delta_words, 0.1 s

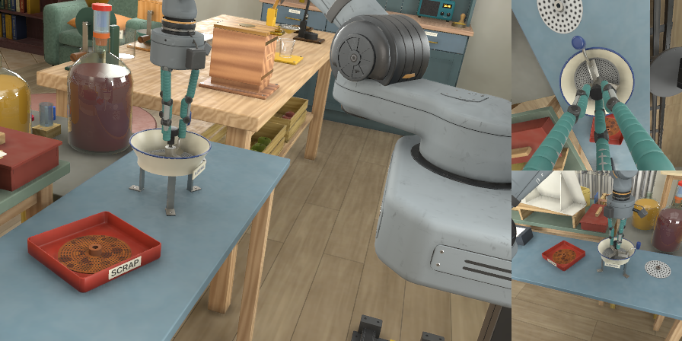R -123 401 1095, 0 100 0, 98 0 21, 26. Camera 550, 5 39 92, 99 -12 0

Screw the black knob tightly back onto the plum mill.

R down 4 tipaway 0 close 10
